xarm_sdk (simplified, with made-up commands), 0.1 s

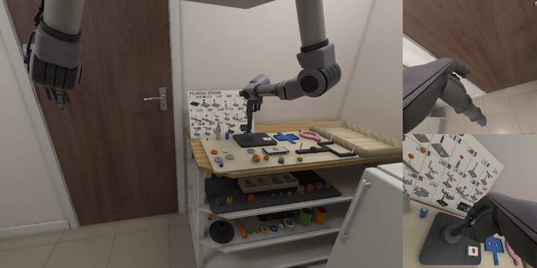R 379 -442 158, -1 -2 -100, 84 -54 1, 16, tips 15 31 124, 22 61 125, 5 63 125, -12 43 55, -28 40 51. L 593 425 272, 0 0 -100, -100 0 0, 96, tips 15 12 123, 26 -105 124, 5 -106 125, -16 -106 122, -40 -102 103. Base. Camera -395 246 471, 83 -41 -38, -44 -90 1
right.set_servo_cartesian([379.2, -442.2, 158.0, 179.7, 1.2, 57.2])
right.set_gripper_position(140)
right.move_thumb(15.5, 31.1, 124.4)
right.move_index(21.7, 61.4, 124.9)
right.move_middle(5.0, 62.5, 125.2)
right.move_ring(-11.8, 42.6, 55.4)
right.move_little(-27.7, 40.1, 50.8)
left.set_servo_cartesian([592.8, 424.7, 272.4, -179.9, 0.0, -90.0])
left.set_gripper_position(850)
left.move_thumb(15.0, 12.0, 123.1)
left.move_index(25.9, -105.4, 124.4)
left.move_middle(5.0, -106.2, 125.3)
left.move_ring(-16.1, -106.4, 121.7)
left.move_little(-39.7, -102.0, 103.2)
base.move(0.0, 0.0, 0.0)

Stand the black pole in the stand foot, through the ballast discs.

right.set_servo_cartesian([379.8, -443.5, 157.1, 179.3, 1.6, 29.8])
right.set_gripper_position(10)
right.move_thumb(18.2, 59.4, 112.6)
right.move_index(20.8, 49.2, 120.1)
right.move_middle(5.0, 45.9, 117.1)
right.move_ring(-11.5, 41.8, 56.1)
right.move_little(-27.3, 39.3, 51.4)
left.set_servo_cartesian([592.4, 424.5, 272.1, -180.0, 0.0, -90.0])
base.move(0.0, -0.1, 0.0)
